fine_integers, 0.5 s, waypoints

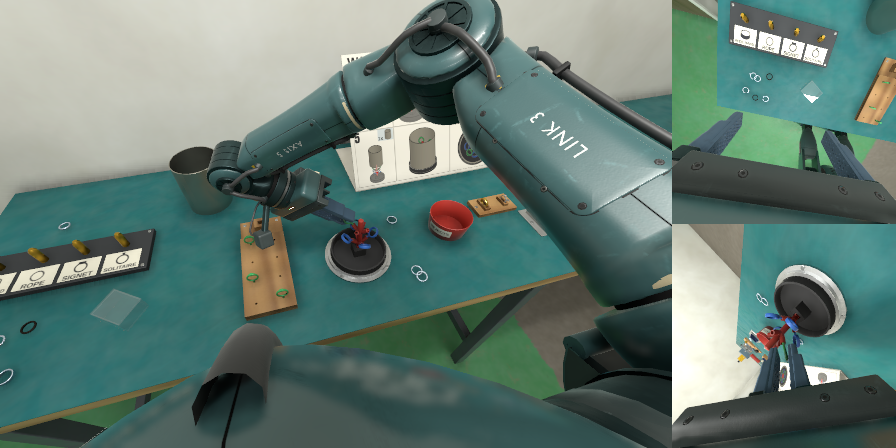R 447 -125 102, -9 -79 -61, 50 50 -71, 13. L 388 378 289, 0 0 -100, 0 -100 0, 110. Base. Head -15 48. Camera 105 -20 483, 64 -17 -75, -25 -97 0
44673,-12534,10222,7517,25832,-13050,1312,38788,37841,28878,31415,22,7,11000,0,0,0,-2568,8439

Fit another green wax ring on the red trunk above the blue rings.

46022,-11337,12722,8324,25639,-12689,1312,38788,37841,28878,31416,21,7,11000,-44,-20,-4,-2530,8430
